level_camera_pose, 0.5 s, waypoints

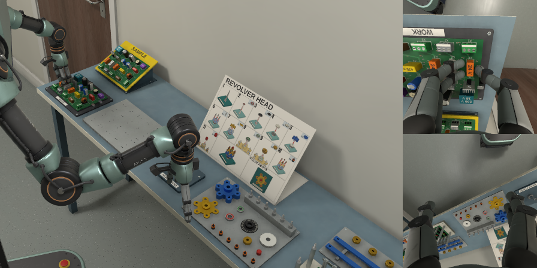R -1 1002 930, 0 100 0, -30 0 95, 126, tips 0 -75 146, 12 74 147, -12 74 147. L -537 1219 1790, 2 100 -3, -66 3 75, 18, tips 0 18 146, 12 -18 147, -12 -17 146. Base. Camera 1245, 4 64 77, 100 -6 0
R500750482500600500470500595126t500500500i500500500m500500500 L366805697502600497434503575018t500500500i500500500m500500500 B500500500

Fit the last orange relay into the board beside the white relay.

L368787698501600497434503575038t500510500i500491500m500490500
